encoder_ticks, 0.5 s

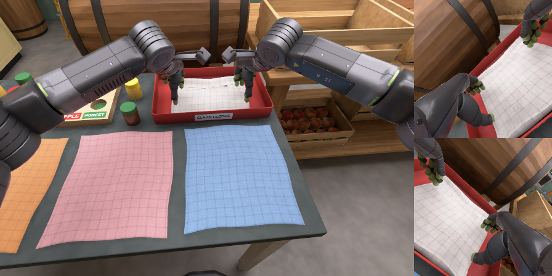R joints 95 33 -83 81 -118 65 -138, 663 -145 46, 0 0 -100, 99 16 0, 62, tips 15 7 125, 21 84 125, 4 84 125, -13 85 122, -27 82 111. L joints 91 20 -76 77 52 -75 50, 658 56 46, 0 0 -100, -99 12 0, 60, tips 15 -9 125, 21 -85 126, 4 -84 125, -13 -85 122, -27 -82 111. Torso joints 187. Base. Head -3 42. Camera 155 -5 443, 63 -4 -78, -5 -100 1
3128,2423,1105,2966,703,2793,482,62,15,7,125,21,84,125,4,84,125,-13,85,122,-27,82,111,3081,2277,1184,2926,2637,1199,2618,60,15,-9,125,21,-85,126,4,-84,125,-13,-85,122,-27,-82,111,187,0,0,2048,2014,2526

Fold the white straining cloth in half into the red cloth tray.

3116,2409,1101,2932,695,2768,469,51,15,13,124,21,79,125,4,78,125,-13,79,122,-28,82,109,3070,2263,1181,2889,2626,1225,2605,38,16,-20,124,21,-76,125,4,-78,125,-13,-79,121,-28,-81,109,187,0,0,2048,2014,2527
